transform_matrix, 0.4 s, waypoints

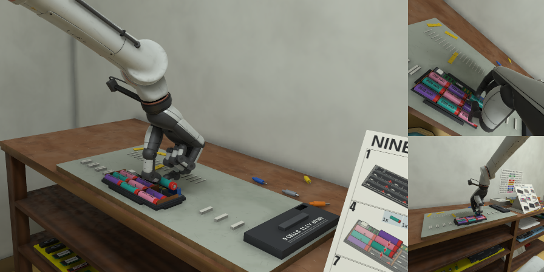R 554 -38 49, -23 0 -97, 97 -7 -23, 2, tips 24 49 155, 26 82 157, 9 64 89, -15 61 79, -31 59 72. Base. Camera -110 -701 437, 74 61 -28, 64 -76 5
matrix: 0.073 0.970 -0.230 0.554 0.997 -0.074 0.001 -0.038 -0.016 -0.230 -0.973 0.049; gripper: 0.002; thumb: 0.024 0.049 0.155; index: 0.026 0.082 0.157; middle: 0.009 0.064 0.089; ring: -0.015 0.061 0.079; little: -0.031 0.059 0.072
base: 0.000 0.000 0.000

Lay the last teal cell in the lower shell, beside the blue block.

matrix: 0.098 0.966 -0.241 0.553 0.987 -0.124 -0.097 -0.040 -0.124 -0.229 -0.966 0.042; gripper: 0.000; thumb: 0.025 0.057 0.151; index: 0.027 0.074 0.153; middle: 0.009 0.064 0.090; little: -0.030 0.059 0.072
